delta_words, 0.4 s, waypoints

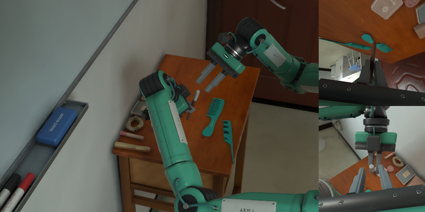R 115 957 1301, -67 67 -31, -62 -29 73, 30. L 71 1045 1300, 50 74 45, -40 -26 88, 10. Camera 1191, -1 62 78, 100 2 0

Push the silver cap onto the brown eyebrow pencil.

R right 39 down 127 away 93 tipnear 5 ccw 24 tipright 13 open 10 L left 3 down 33 near 16 tipnear 8 cw 4 tipleft 24 close 10
